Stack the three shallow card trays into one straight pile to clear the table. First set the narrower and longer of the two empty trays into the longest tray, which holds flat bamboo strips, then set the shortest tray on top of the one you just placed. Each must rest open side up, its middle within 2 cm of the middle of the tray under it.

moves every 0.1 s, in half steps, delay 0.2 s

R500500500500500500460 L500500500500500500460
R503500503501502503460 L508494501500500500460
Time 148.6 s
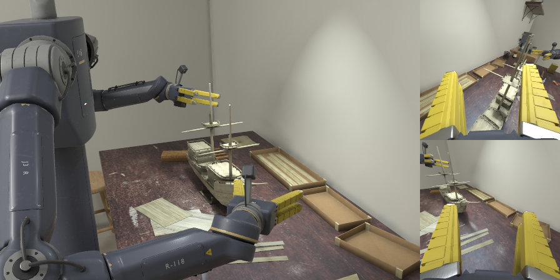C519 R529612483537507593592506463110e429602393 L494592641580507440443474422110e362600685

R509498510504506506460 L518486503500500500460
R518496519506510511460 L536472507500500500460
R526494526508512516460 L551460508500500500460
R534494532509516519460 L553460507500500500460
R537492535510520522460 L541468506500500500460
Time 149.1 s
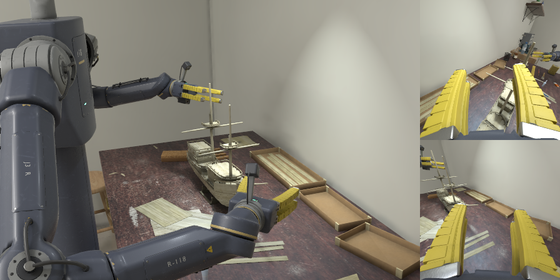C519 R531611485540506591591511459086e430603394 L498589641580507440443474422085e366597688

R538490538511522524460 L524482504513500490460
R541490537511522524470 L510492502534502475460
R542492535511522524500 L502498501556504459500
R538492533510520524500 L498500499573506444500e509574454
R535492530507518520500 L500500500583508437500e515582443
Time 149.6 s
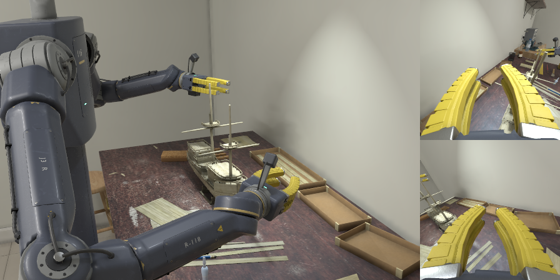C519 R542609495555507583577535446017e439601395 L507582643580507440440493420035e376593693

R532494522506516518500 L500500500586508436500
R530496517506514518500 L500500500586508436500
R532498518504514517500e568430503 L500500500583508437500
R535500519501516518500e569434512 L500500500581508441500
R542502520500518522500 L500500500582508439500
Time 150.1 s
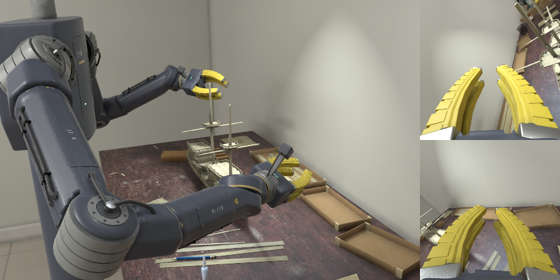C519 R551607502565512575561551439017e457583392 L507582643580507440457577452028e380611681

R549506518496518524500 L500500500586508436500e528546453
R556514517492518525500 L500500500586508434500e529546452
R559522520485518524500 L500500500586508434500e530540454
R561534526479514524500 L500500500586508434500e531534457
R560542534472510521500 L502500501586508434500e532532459
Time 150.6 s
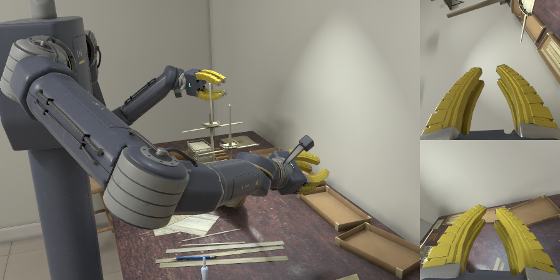C519 R564609507573527563539559429017e476567398 L507582643580507440510596525028e387623669

R556548541469506517500 L500500500587506437500e532528459
R551552548467502512500 L500500500587506437500e532526459
R547556553466500509500 L500500500586508434500e534524460
R546558556466498509500 L500500500586508434500e536522461
R542560561466496509500 L500500500586508434500e536520461
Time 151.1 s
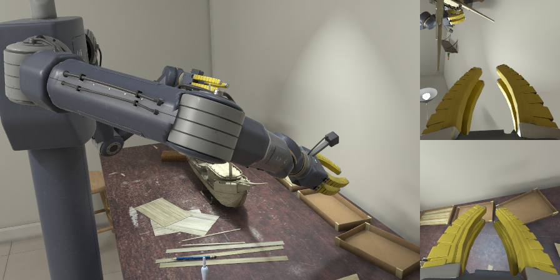C519 R578621517570552549527543414017e498552418 L507582643580507440555532577028e395632658

R540562560466496509500 L500498500588508435500e538518462
R539566562466496508500e549482642 L500500500587508437500e538516462
R536564559469496506500e533510627 L500500500586506436500
R530560547474496506500e519534599 L501500498586508434500
R522552535481498505500e508544568 L501500498582508439500
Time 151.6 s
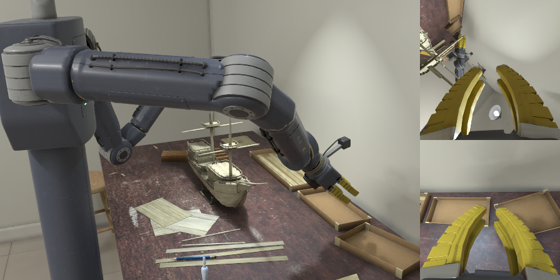C519 R590637532565569533529518406017e515544451 L507582643580507440551439561028e405637647

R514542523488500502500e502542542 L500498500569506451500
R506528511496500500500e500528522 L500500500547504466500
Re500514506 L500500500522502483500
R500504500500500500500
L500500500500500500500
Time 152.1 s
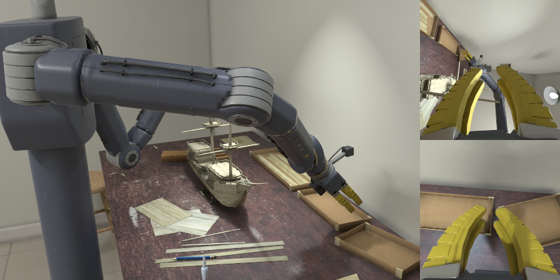C519 R594648539562574525530507405017e517552468 L507582643580507440516402510028e414639639

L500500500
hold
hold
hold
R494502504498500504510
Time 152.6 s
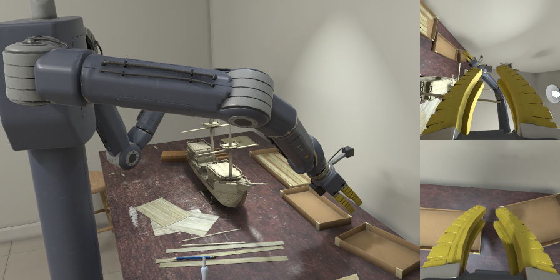C519 R594648539562574525530507405017e517553468 L507582643580507440516402510028e414639638

R488502508497498507500e502496510
R482502516493498512500e502496512
R480508517492498514500e500502515
R486526518495498511500e499522519
R497546512497498507500e495540522
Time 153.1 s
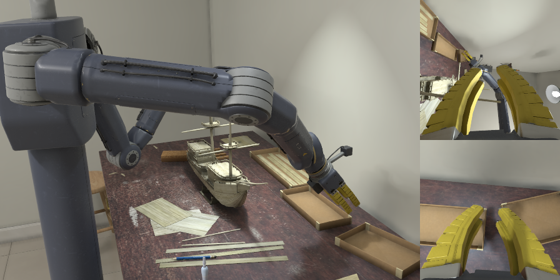C519 R592649541557579523531506405028e517552469 L507582643580507440516402510028e414639639

R504556506e494546526
R508550506e494540526
R507540503
R504528502
R502514501
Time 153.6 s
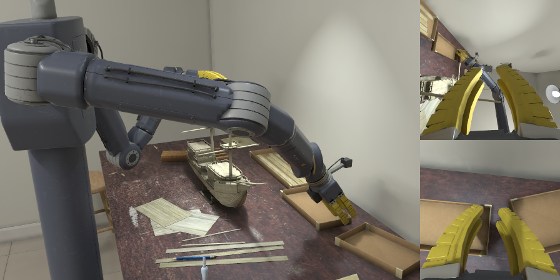C519 R591660544553582522532505405028e516560475 L507582643580507440516402510028e414639639

hold
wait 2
R500498500500500500472
hold
R500500500
hold
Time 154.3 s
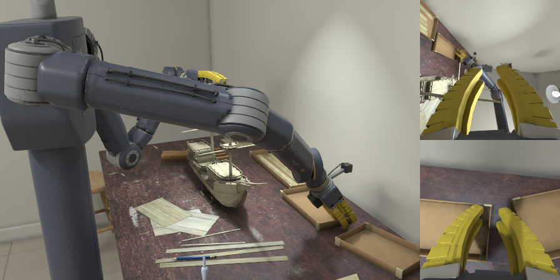C519 R592663544553581523531506405028e516563477 L507582643580507440516402510028e414639639

hold
hold
hold
hold
R500494500 L500500500504500502500
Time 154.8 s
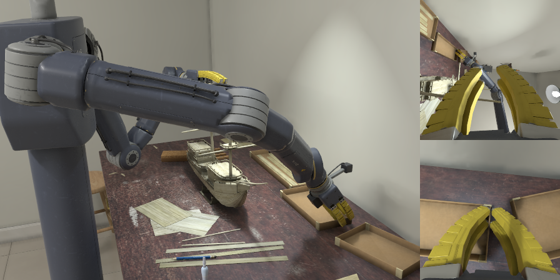C519 R592663544553581523531506405001e516563477 L507582643580507440516402510028e414639639

R497484501 L499498497508498506500
R495468502 L497496497515496511500
R494458504 L497496497522494516500
R495446513 L497494497527494518500
R494436524502498501500 L497492497530494521500
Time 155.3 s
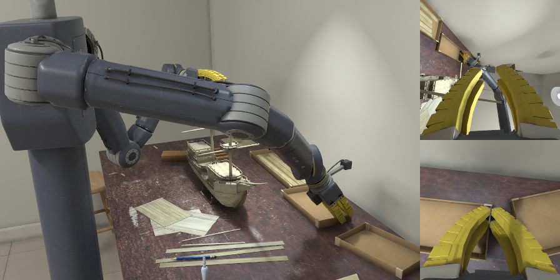C519 R591660544554581522532505405000e516561475 L507582642580511441518402506028e413638642

R495430537501496503500 L496492498532494522500e500448587
R497432553501494503500 L498492499534492523500e507440587
R500438567502492501500 L503492499535492521500e513432588
R501444574502492501500 L504492500533494520500e517422589
R500448576502492501500 L507492503533494520500e523416585
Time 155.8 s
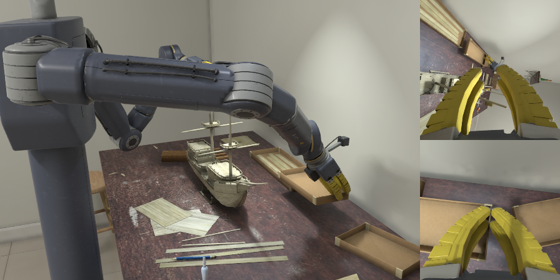C519 R590645550553582524533506406000e518549476 L506580642578540452536408483028e413627663

R499448580504490502500 L510494507533494520500e527410579
R497450579504490502500 L514496508535494521500e535408571
R498448577504490502500 L521500511535494519500
R495446574502488501500 L531502515534494517500
R492444575502488501500 L538504518535494515500
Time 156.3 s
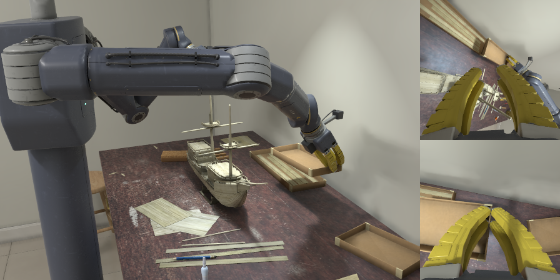C519 R590629571549582530541509409000e518542489 L509579642570568476555428458028e419605684

R490444574504488502500 L545506523537496516500e563444511
R493444573504486502500 L552508526538496512500
R496446572504486500500 L561508526537498509500
R496450570504486500500e490494550 L564508527539500506500e566492472
R498456562502486501500 L569506527540502504500e563510459
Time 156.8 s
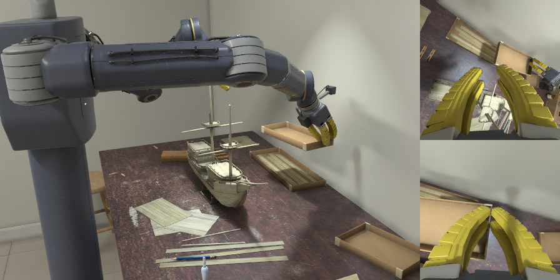C519 R588616589545582536550511414000e517539501 L518580647561580501565451442028e434587690

R500460552502488501500 L572506524539504499500
R499466543502490501500 L572510520538506497500
R500470535503492499500 L568520518535506495500
R500476526502494501500 L555528514526506496500
R499482517502496501500 L535532510515504495500
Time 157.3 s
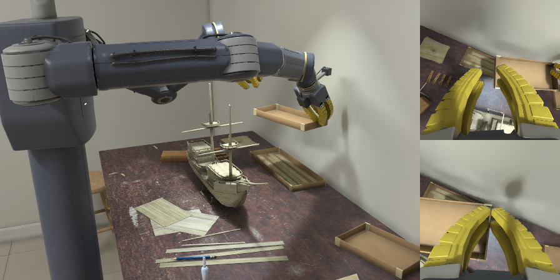C519 R588604606539581543560513421000e514539513 L537582654558575531566479428028e450590680

R497488512 L515526506508502497500
L506514502
hold
hold
hold
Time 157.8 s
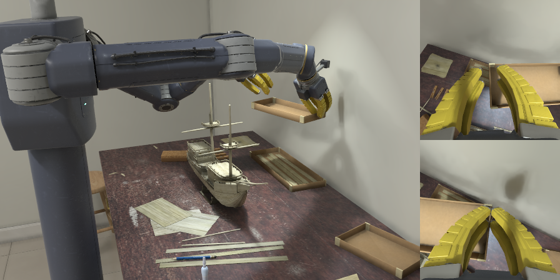C519 R587599611538581545563513423000e513539517 L546588657561569539563488424028e451595675

L505512504500502500500
L511524509500504500500
L516534513503506499500e484514502
L517538511503506499500
L514536508
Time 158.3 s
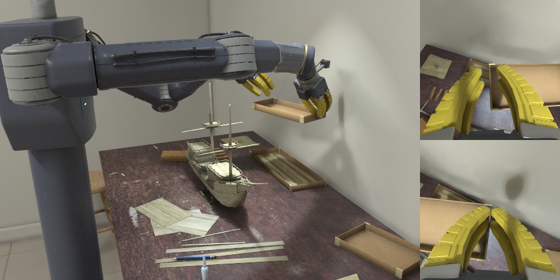C519 R588599611538581545563513423000e513539517 L547590658561569538562488423028e450596676

L508528506
hold
L500504500
hold
hold
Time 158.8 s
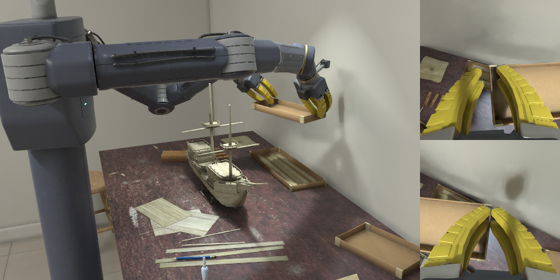C519 R588599610538581545563513423000e513539517 L550598660562569537560488421028e447598676

L500500500500500500472
hold
hold
hold
hold
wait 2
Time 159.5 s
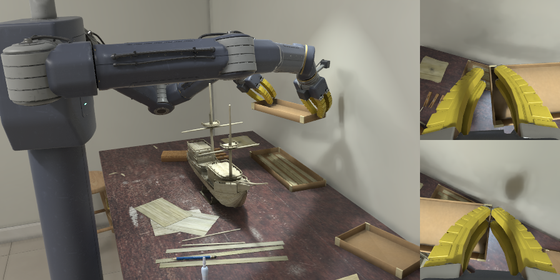C519 R588599611538581545563513423000e513539517 L550598660562569537560488421013e447598676

hold
hold
hold
R503500499500500500521
hold
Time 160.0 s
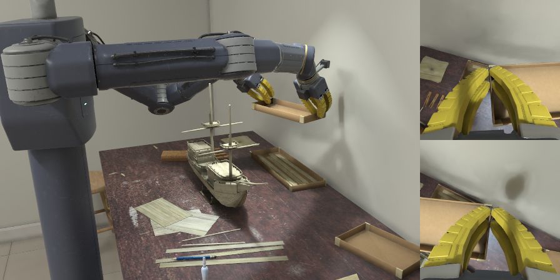C519 R587599611538581545563513423000e513539517 L550598660562569537560488421000e447598676

hold
hold
R497500501
hold
R499490497
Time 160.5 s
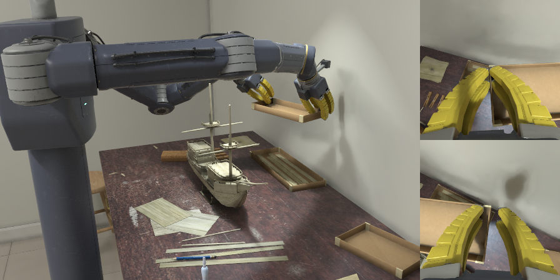C519 R588599610538581545563513423028e513539517 L550598660562569537560488421000e447598676

R497474492
R497460481500500496500
R494456467501502492500e514446447
R496474448501504487500 L501506503
R500502428501506483500 L503514508500502500500
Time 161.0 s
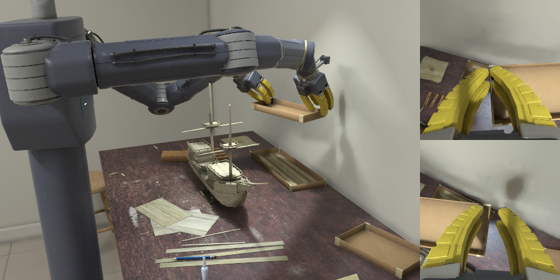C519 R587595609539580545563512423028e514535513 L550598660562569537560488421000e447598676

R502536418502506479500 L506528516500506500500
R505554417502506479500 L510544522498508499500
R504568419502506479500 L515558532498512499500
R508574419500508478500 L519570543498514499500
R509578417500506480500 L519574547500516500500e460504518
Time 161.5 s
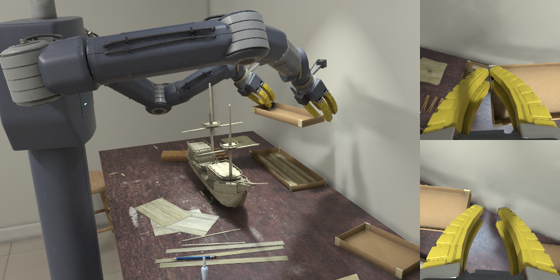C519 R587598591554572544560504420028e518526493 L551604663563569535558488419000e444598678

R510576415501506481500 L519576552500518500500e463504515
R509576411500504485500 L521576552498520499500e468502515
R510572409500502489500 L521576552498520499500
R514568406 L521576548498518499500
R515566402498500499500 L519572543499518497500
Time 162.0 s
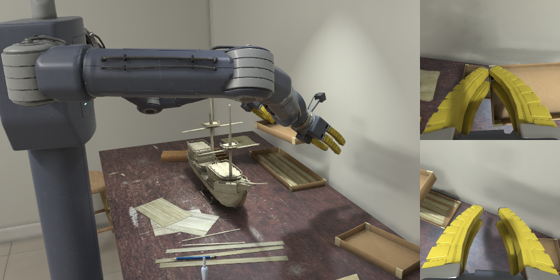C519 R589617569567562541556494417028e518544473 L557623675567570525545488412000e435599682

R516562400497498503500 L517568537499516497500
R516560400498498506500 L514562530500512500500
R518562406497498507500 L509552519500508500500
R520564417497498507500 L506544511500504500500
R516558442498498506500 L503534508500502500500
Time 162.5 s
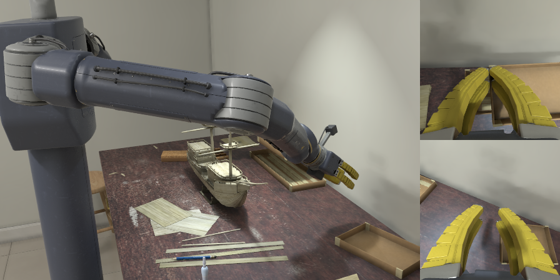C519 R593634544567562540556493418028e515554456 L562641685571569514532487406000e434599683

R514546467498498504500 L503526503
R507530488 L502516501
R503514499 L500508500
hold
hold
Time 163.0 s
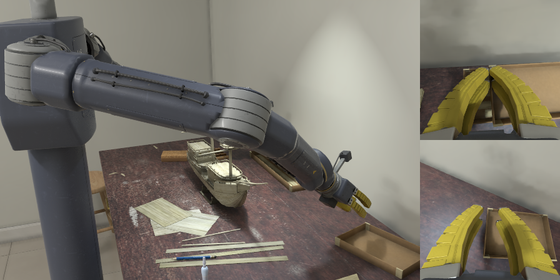C519 R596647530563566541558494419028e513559452 L563649687571569513529487405000e435601681

hold
R503514503 L500514500
R507532505 L500530500500502500500e501514487
R510552508502500501500 L500544500
R511558509 L499546502
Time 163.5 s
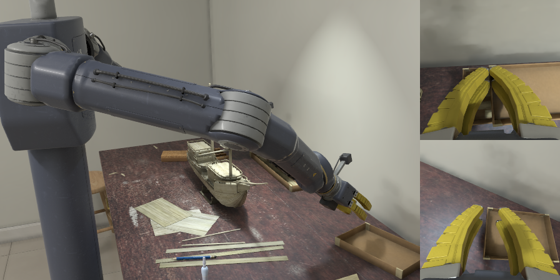C519 R597650531563566540558494419028e513560453 L563651687571569513529487405000e435601681

R510550508 L500538500
R507534505 L500528500
R504516502 L500514500
hold
hold
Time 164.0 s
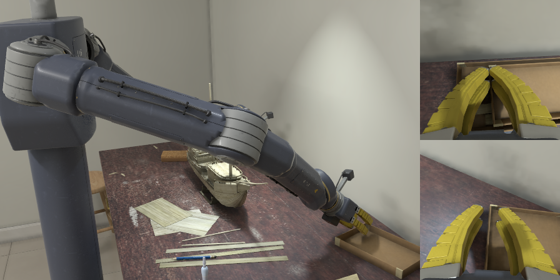C519 R599661532563566541558495419028e512570460 L563661687571569512529487405000e436605677

hold
R500502500500502500472 L500502500500500500521
hold
hold
hold
hold
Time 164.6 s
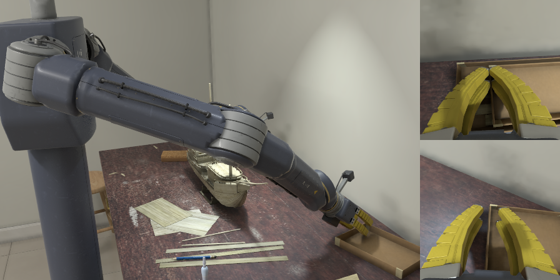C519 R599662532564566540557495418028e512571461 L563661687571569512529488405000e436605677

hold
hold
hold
R498492499 L498494499
R494476500500498500500 L496484498
